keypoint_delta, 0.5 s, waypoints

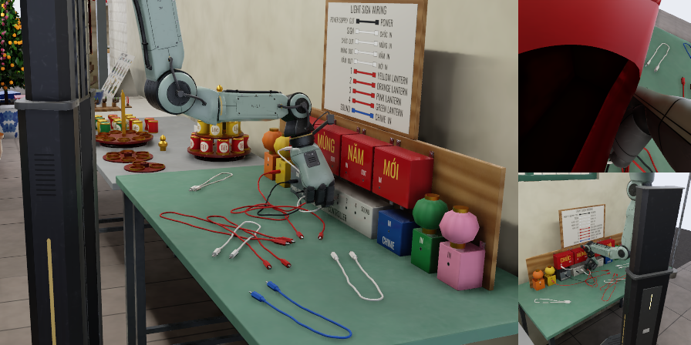R 169 508 1794, 6 89 45, 34 40 -85, 0, tips 22 43 129, 25 65 132, 8 54 76, -13 52 67. Base. Camera 546, 0 23 97, 100 -2 0

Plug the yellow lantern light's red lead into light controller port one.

R510498504498498504502502496t502519490i504482488m500500500r500500501 B500500500
